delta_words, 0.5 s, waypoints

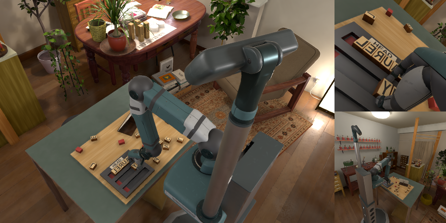R -143 1207 760, -5 99 -9, -77 2 64, 18, tips 15 24 124, 15 70 125, 7 44 69. Base. Camera 1247, 2 72 70, 100 -3 0

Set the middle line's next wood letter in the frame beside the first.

R right 2 down 1 tipaway 1 tipleft 1 close 15t500502500i500498500 B500500500
